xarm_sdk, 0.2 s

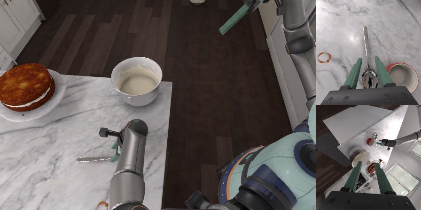R 469 -135 373, 19 74 -64, -34 66 67, 40. L 475 372 60, 31 38 -87, 78 -62 0, 40. Camera 153 387 791, 44 -33 -84, -63 -78 -3
right.set_servo_cartesian([468.9, -134.5, 372.8, 134.0, 22.3, -174.3])
right.set_gripper_position(425)
left.set_servo_cartesian([474.6, 371.5, 59.5, -180.0, -29.4, 51.4])
left.set_gripper_position(425)

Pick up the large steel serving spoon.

right.set_servo_cartesian([468.9, -134.6, 372.6, 134.0, 22.3, -174.3])
left.set_servo_cartesian([480.0, 381.6, 37.5, -180.2, -29.4, 51.5])
